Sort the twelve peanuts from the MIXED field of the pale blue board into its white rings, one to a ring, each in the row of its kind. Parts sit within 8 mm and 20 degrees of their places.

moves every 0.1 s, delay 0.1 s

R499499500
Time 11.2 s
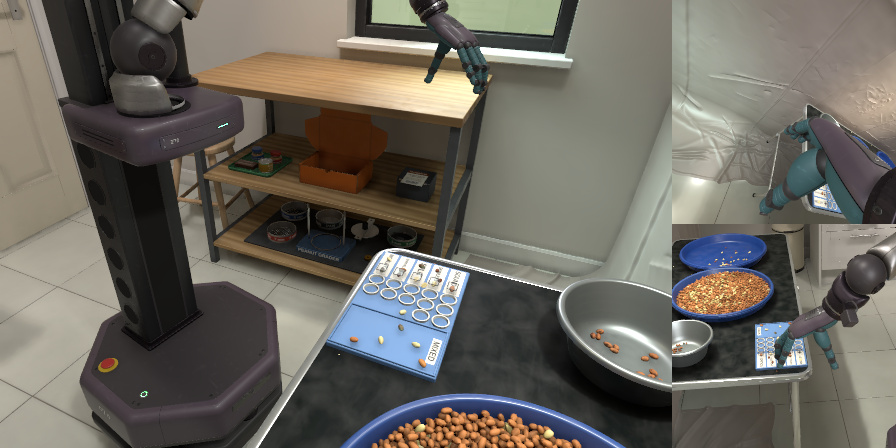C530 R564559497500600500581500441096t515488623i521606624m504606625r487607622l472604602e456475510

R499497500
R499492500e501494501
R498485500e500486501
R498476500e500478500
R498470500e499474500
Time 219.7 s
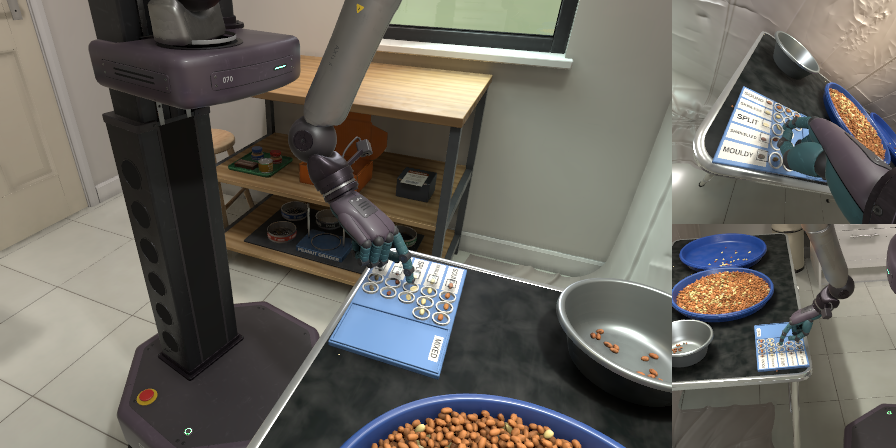C530 R517615406503600497576496436000t533578594i529610622m505540564r490538559l478538555e526484432

hold
R503502500
R506504501
R505506501
R503505501
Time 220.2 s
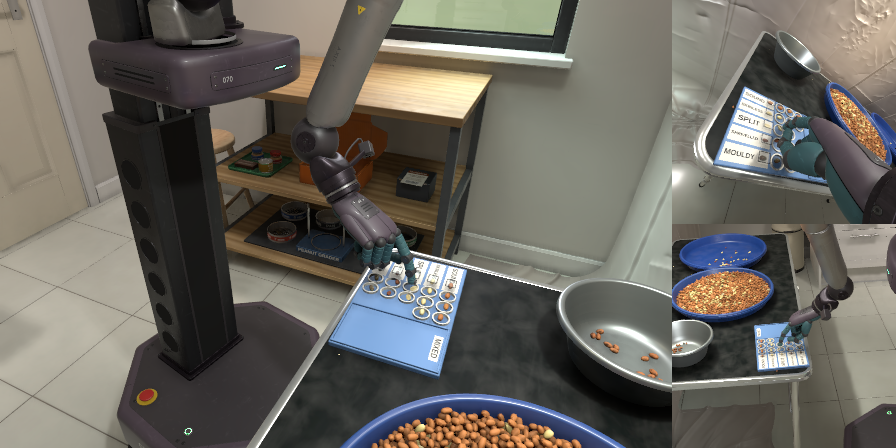C530 R519616407503600497576496436000t533578594i529610622m505540564r490538559l478538555e526485432

R500504500
R499503500
hold
hold
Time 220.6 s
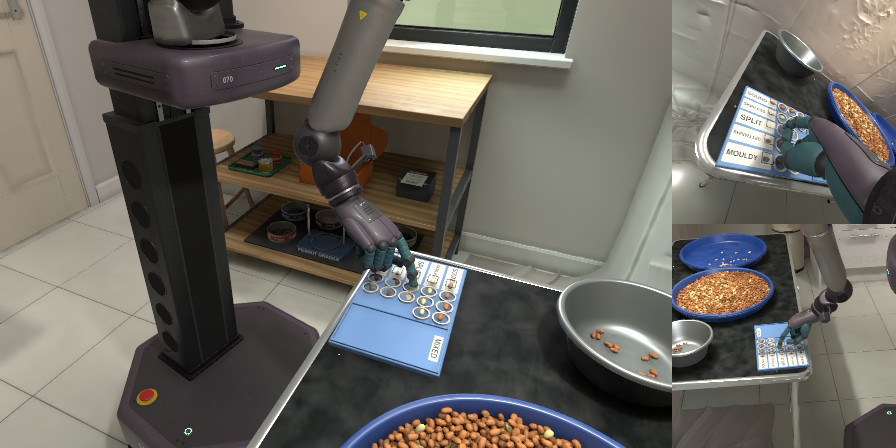C530 R519617407503600497576496436000t533578594i529610622m505540564r490538559l478538555e527486432

hold
hold
R499500500
hold
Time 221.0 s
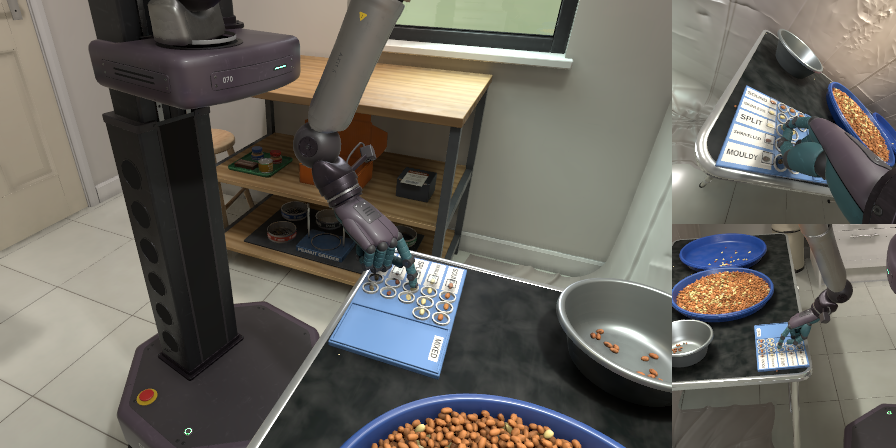C530 R519617407503600497576496436000t533578594i529610622m505540564r490538559l478538555e527486432

hold
hold
R499500500
R499501499
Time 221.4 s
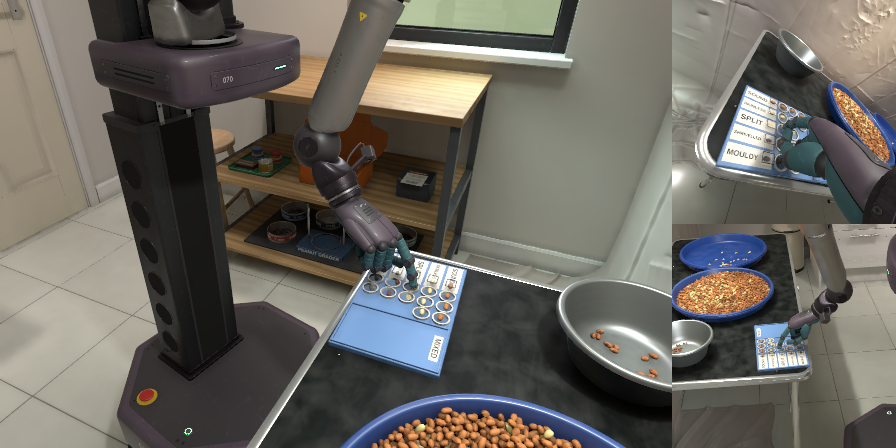C530 R519617407503600497576496436000t533578594i529610622m505540564r490538559l478538555e527486432

hold
hold
R499500500
hold
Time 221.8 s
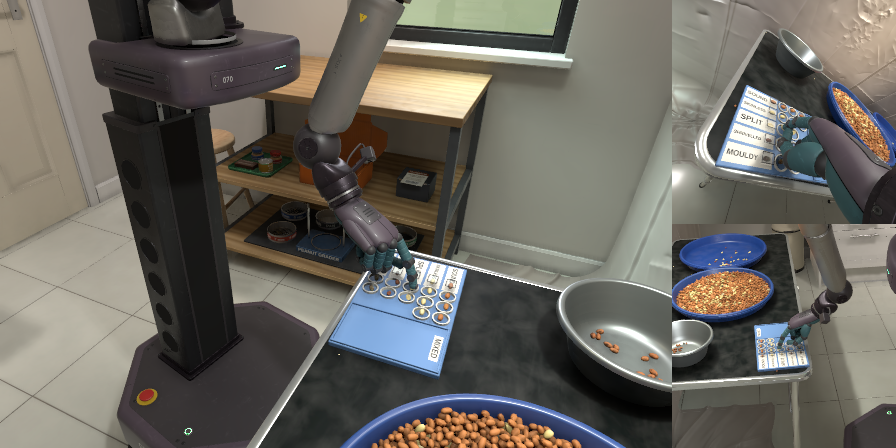C530 R519618407503600497576496436000t533578594i529610622m505540564r490538559l478538555e527487432

hold
R498500497500494500500i500500499
R496500494500488500500
R495499489500481500500
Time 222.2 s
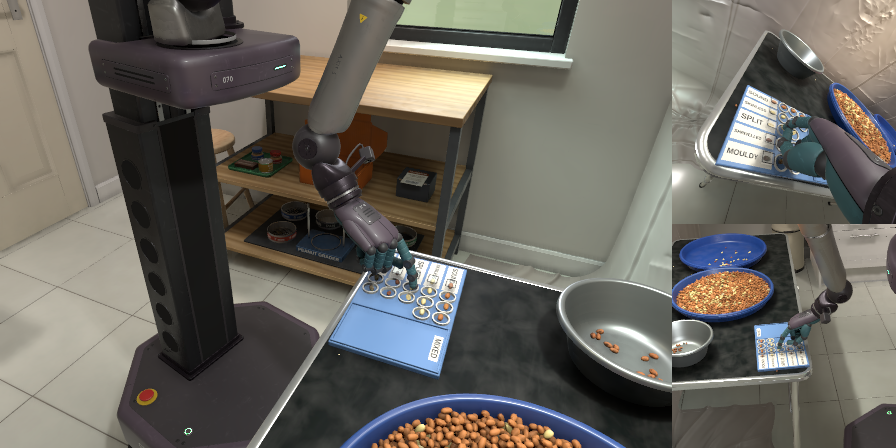C530 R519618407503600497578496438000t533578594i529610621m505540564r490538559l478538555e527487432

R495499487500477500500i500499500
R495499485500473499500i500500501
R496499484500471499500e495509479
R497500483500470500500e495509481
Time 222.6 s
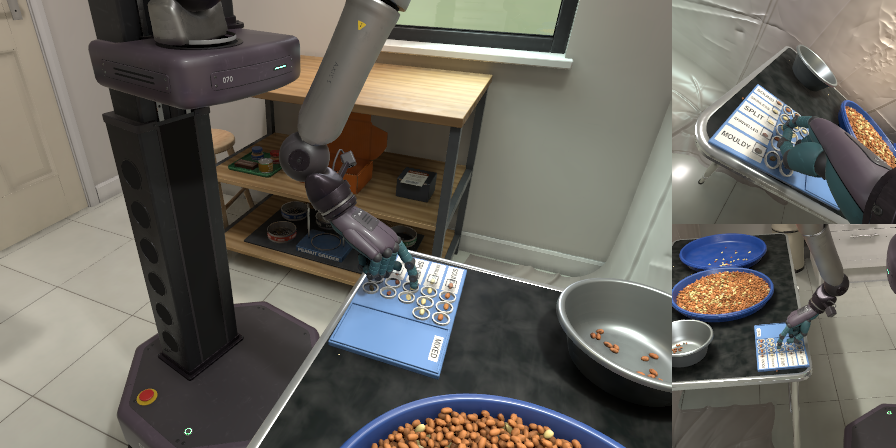C530 R518618402504600498593495465000t533578594i529610621m505540564r490538559l478538555e525489424

R498500483500470500500e496508484
R499500484500471500500e496508486
R499499485501473500500e496507487
R500499488501478500500e498506492
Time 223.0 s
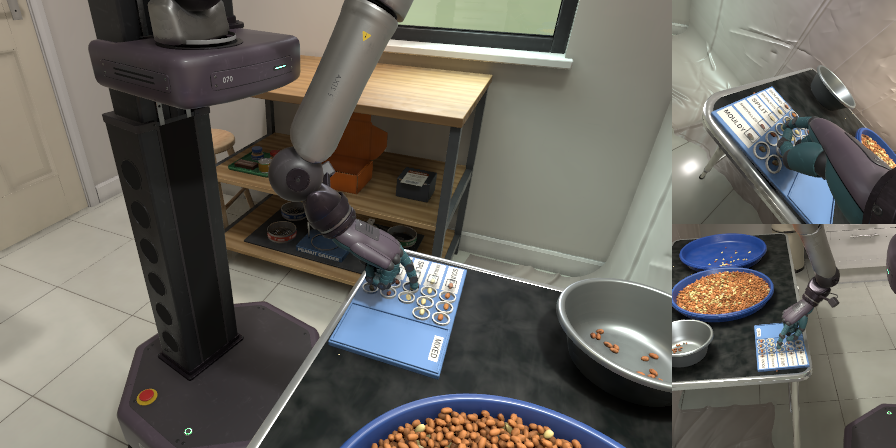C530 R518618397504600499600495494000t533578594i529610622m505540564r490538559l478538555e524492420

R500499491500483500500e499505495
R500500494500489500500
R500499497
hold
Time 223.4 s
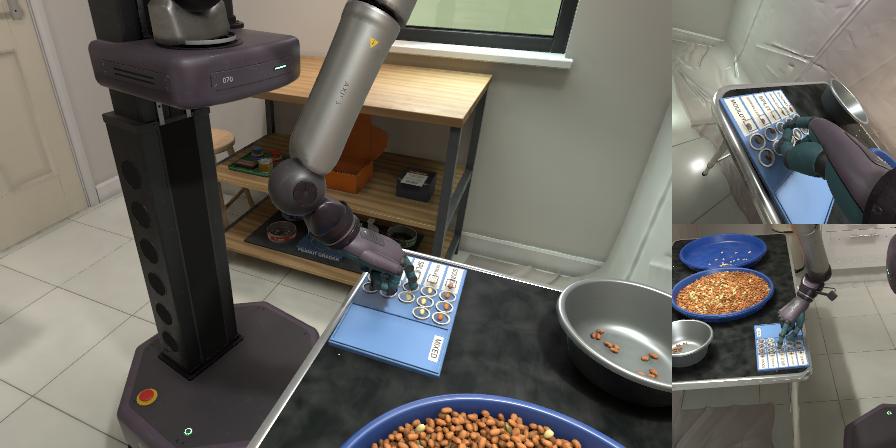C530 R518618394504600500599496513000t533578594i529610622m505540564r490538559l478538555e523493418

R500498500
R500496500
R499495500
R499493500
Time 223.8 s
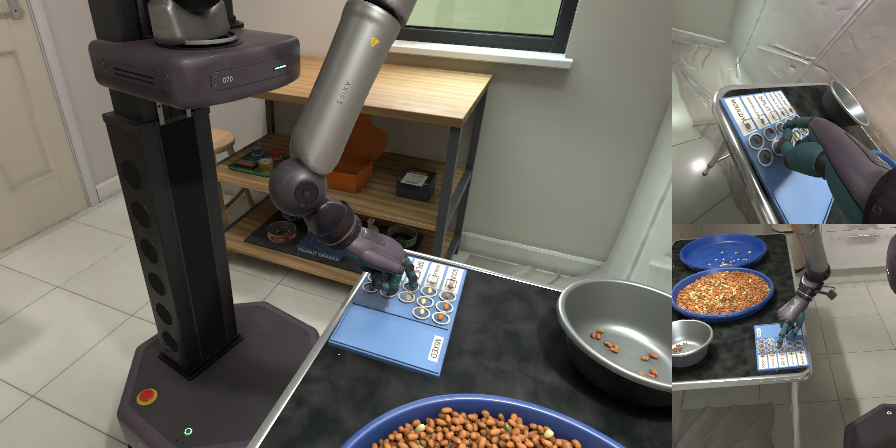C530 R518617394504600500599496514000t533578594i529610622m505540564r490538559l478538555e523493418

R498492498
R491492486500502500500
R483494474500504500500
R484496475
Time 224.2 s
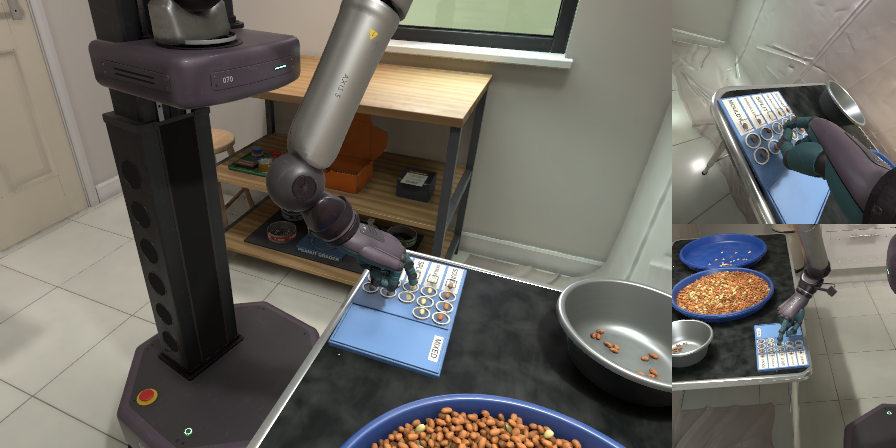C530 R517615392504600500599496513000t533578594i529610622m505540564r490538559l478538555e523491417

R489498484
R496499494
hold
hold
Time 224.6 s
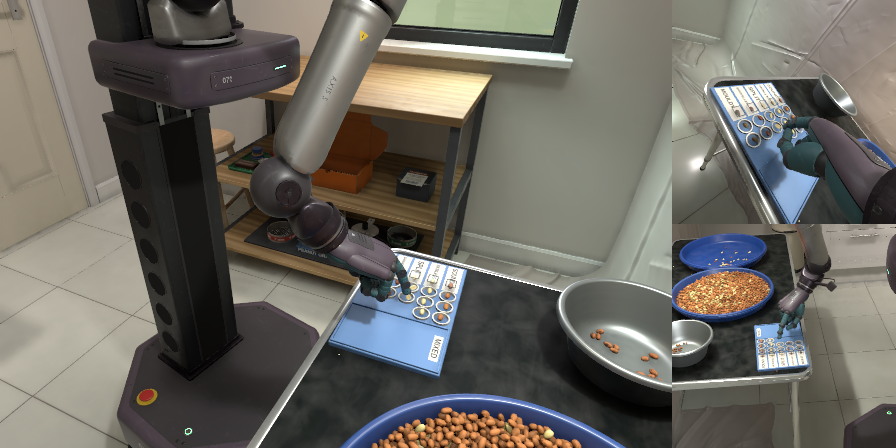C530 R514614386504600500599496510000t533578594i529610622m505540564r490538559l478538555e520492412

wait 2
R500498501500500504500
R500496502499500509500
R501493504498500515500
R501491504498500519500
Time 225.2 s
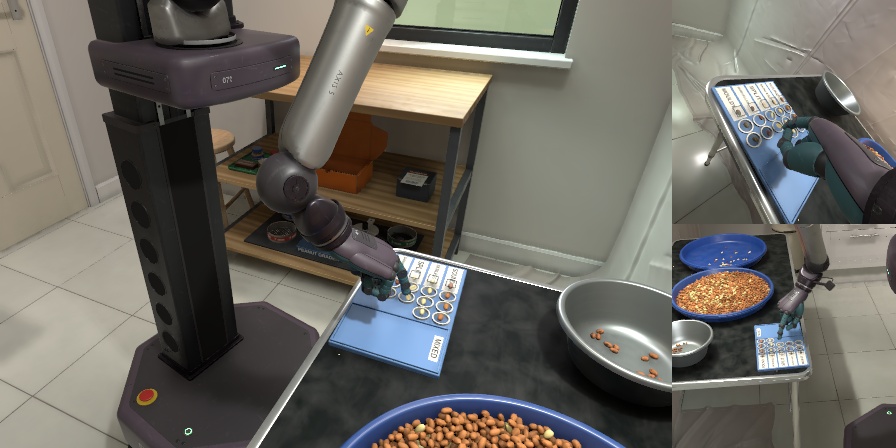C530 R514613387496600500599504510000t533578594i529610622m505540564r490538559l478538555e522489417

R502490505498500521500e511481543
R503490505497500522500e509483542
R504492504497500519500e507488536
R503493503498500514500e505491528
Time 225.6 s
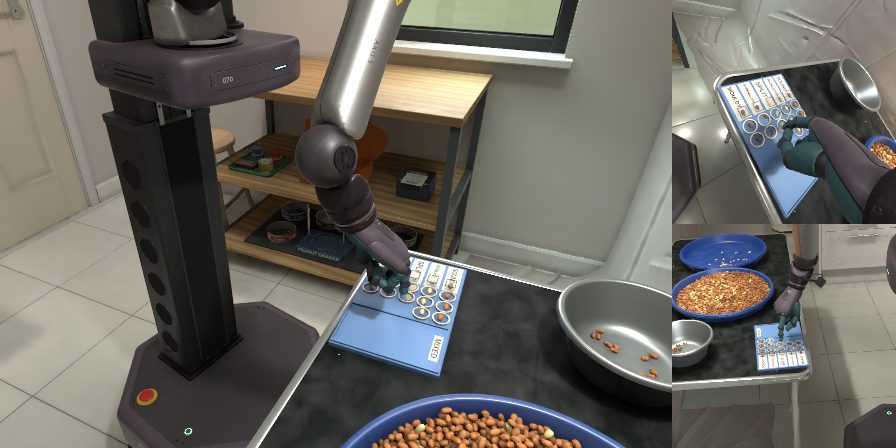C530 R514611388475597498596525510000t533578594i529610622m505540564r490538559l478538555e525484427

R501496501499500509500e503496517
Re501498508
hold
hold
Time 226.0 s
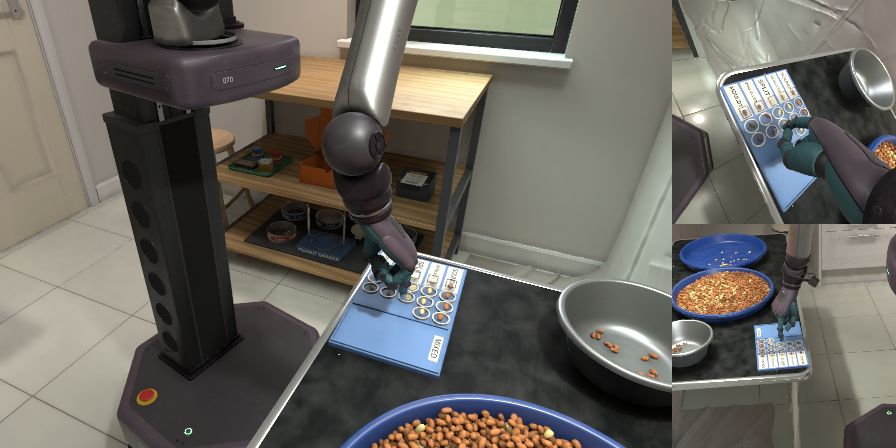C530 R514609389465594497593535510000t533578594i529610622m505540564r490538559l478538555e526482434

hold
R499502500
R499504500
R499505500
R499504500
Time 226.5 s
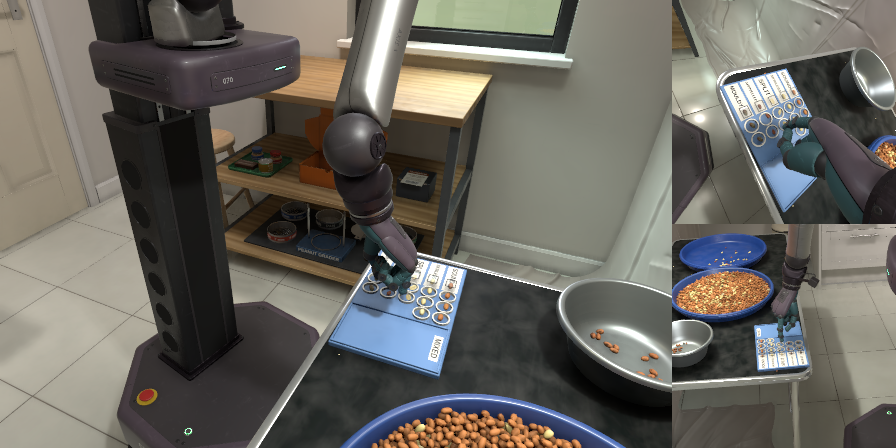C530 R514610389465594497593535510000t533578594i529610622m505540564r490538559l478538555e526483433

R499503500
R499502500500501500500
R498501503500506500500
R498501506500512500500
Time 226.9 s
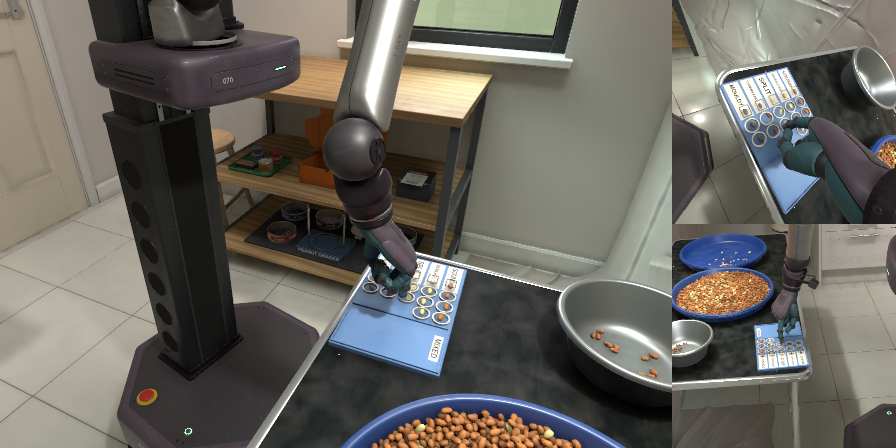C530 R514611389465594497593535509000t533578594i529610622m505540564r490538559l478538555e526483433

R498501509500517500500
R499501510500519499500
R499500510500519499500
R499500510500519500500
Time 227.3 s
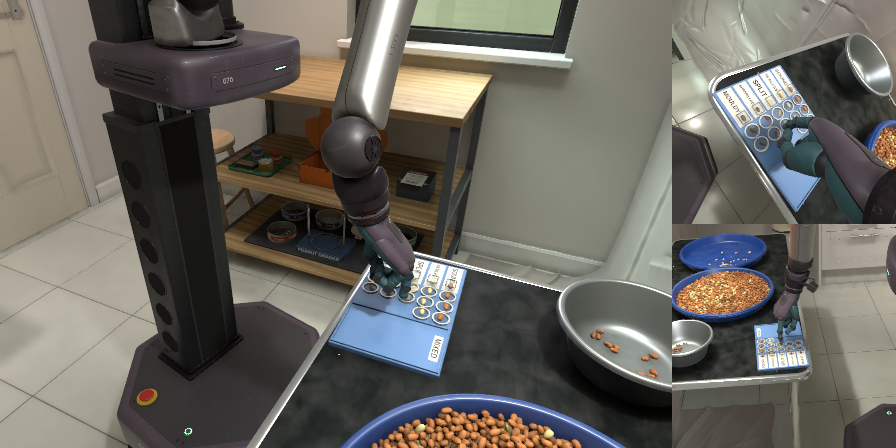C530 R514612391465594502593535494000t533578594i529610622m505540564r490538559l478538555e526482434

R499500510500519500500
R500500510500519500500e501495510
R501499511500519500500
R501499510500519500500
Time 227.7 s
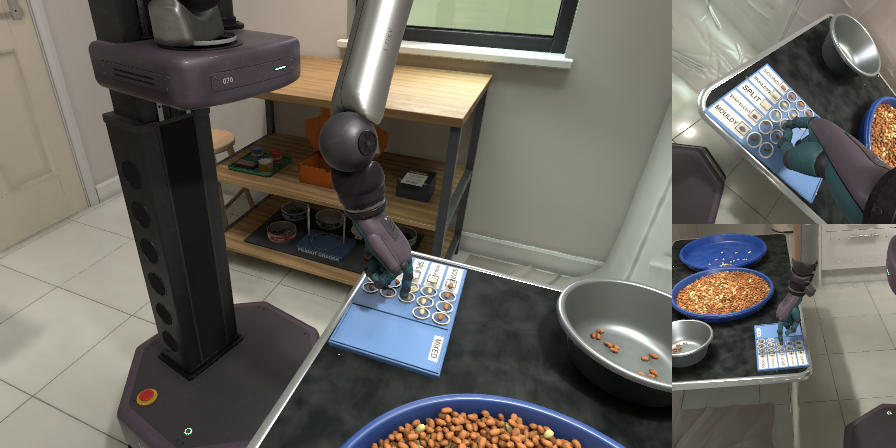C530 R514612395466594510590535474000t533578594i529610622m505540564r490538559l478538555e526480436

R500499507500514500500
hold
hold
R499498501
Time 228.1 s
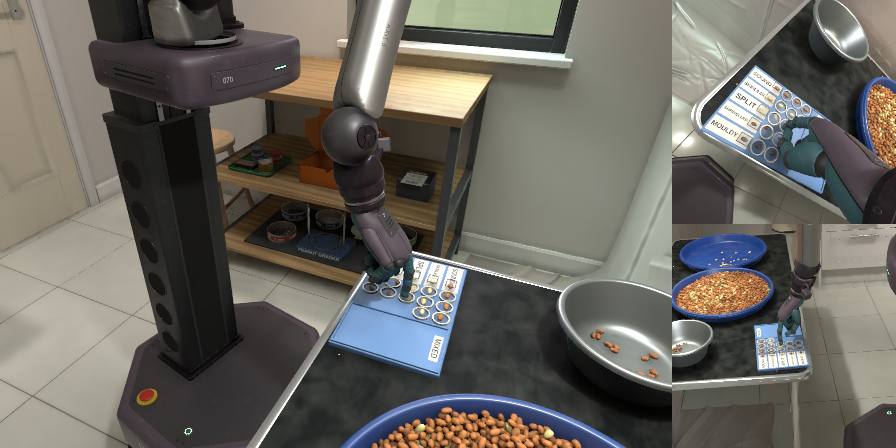C530 R515612398469594516584535459000t533578594i529610622m505540564r490538559l478538555e526479438

R498496501
R498494501
R498492500
R499491501500501500500
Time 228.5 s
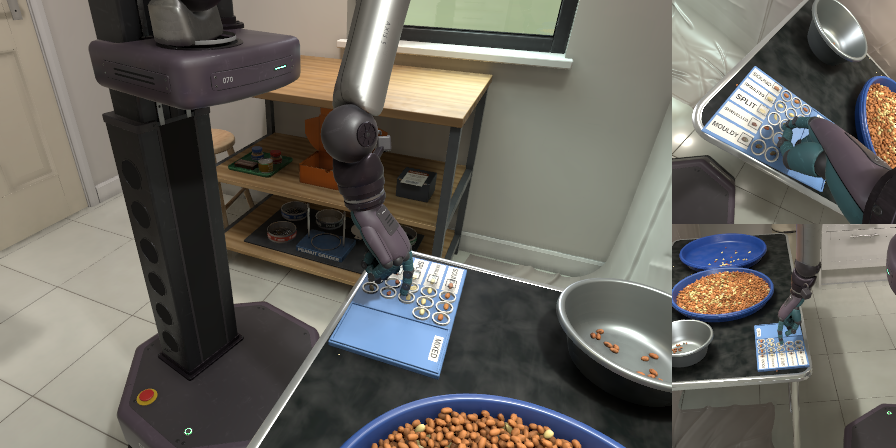C530 R515611398469594516584535459000t533578594i529610622m505540564r490538559l478538555e525478439

R501493506500505500500
R503496513500511500500
R507499522500519500500
R509500527500524500500
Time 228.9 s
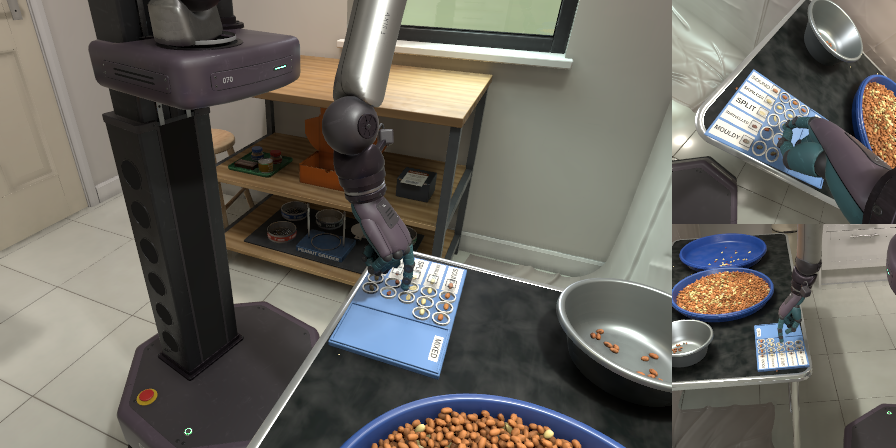C530 R515609401470594518581535453000t533578594i529610622m505540564r490538559l478538555e524474441

R509500526500523500500e499493524
R507500521500518500500e499495520
R504500513500511500500
R502500506
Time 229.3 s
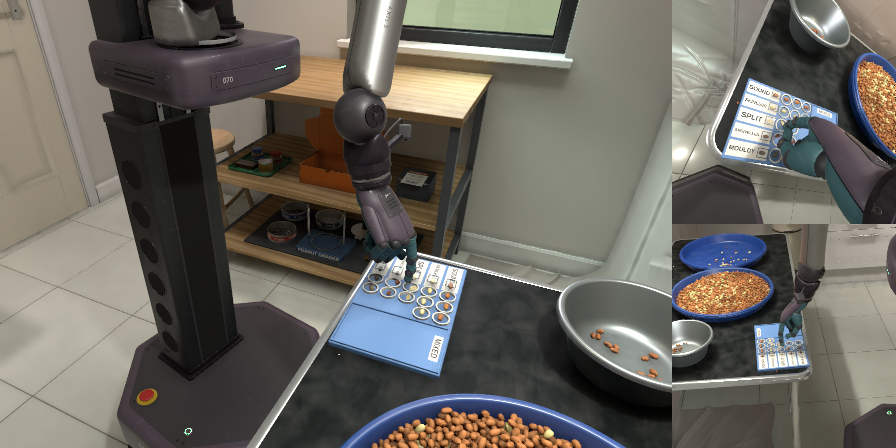C530 R518609408475594524568535436000t533578594i529610622m505540564r490538559l478538555e524472447

hold
hold
hold
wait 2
R499503499
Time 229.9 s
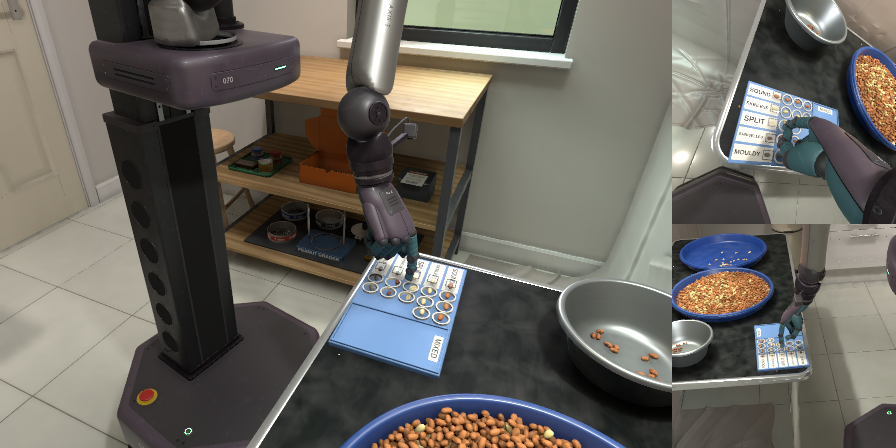C530 R519609410476594525565535433000t533578594i529610622m505540564r490538559l478538555e524472448

R499506499
R499507499
R499506499
R499504500
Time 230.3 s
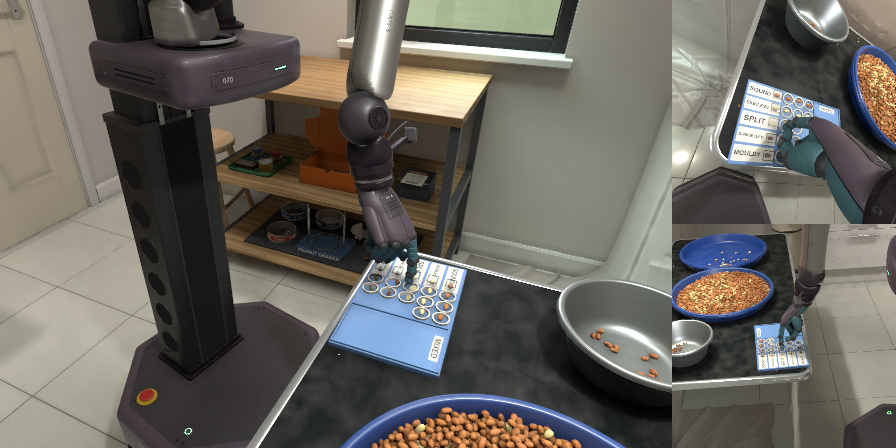C530 R519611409476594525565535433000t533578594i529610622m505540564r490538559l478538555e525474448

R498503499500499500500
R497501497500494500500
R496500493500487500500
R496499490500482499500
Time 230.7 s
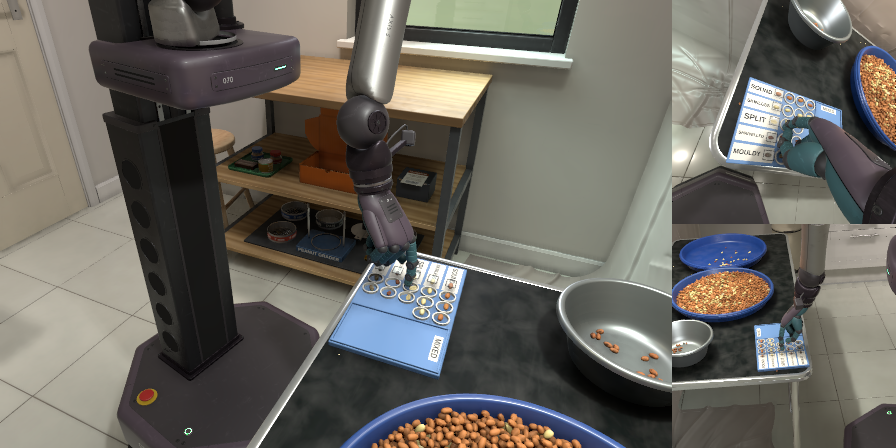C530 R519612409474594524567535435000t533578594i529610622m505540564r490538559l478538555e525475448

R495499489500480499500
R495499488500479500500e503509495
R496500489500479500500e503509495
R497500488500478500500e503509494
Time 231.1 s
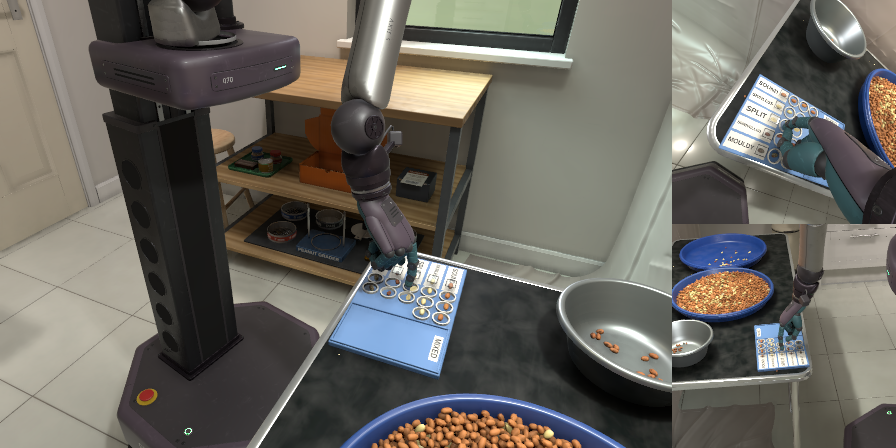C530 R518612405469594517582535455000t533578594i529610622m505540564r490538559l478538555e526478446

R497500489500480500500
R498499491500486500500
R498499496500492500500
hold
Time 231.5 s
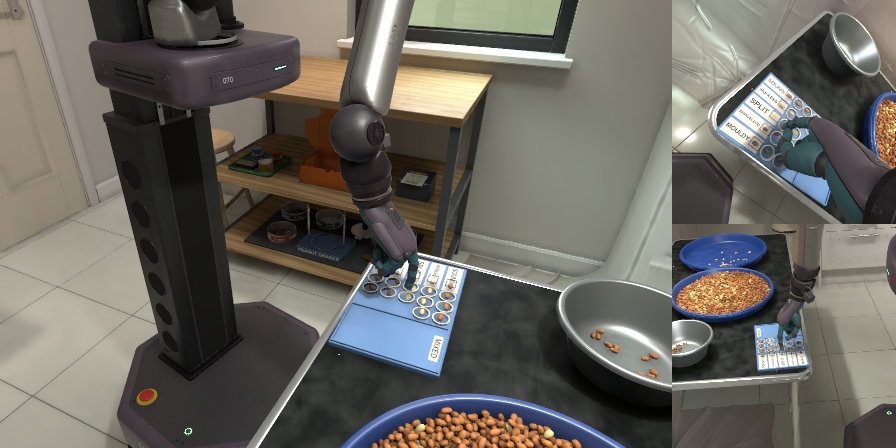C530 R517612401466594511589535470000t533578594i529610622m505540564r490538559l478538555e527480444

R498498500
R498496500
R498494500
R498492500
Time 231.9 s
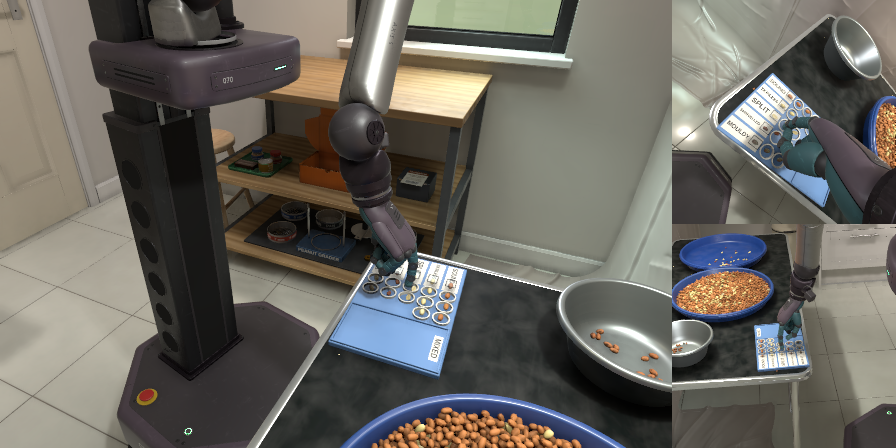C530 R517611402466594511589535471000t533578594i529610622m505540564r490538559l478538555e526479444

R496491500
R488492498500499500500
R477495497500498499500
R464498495500496500500
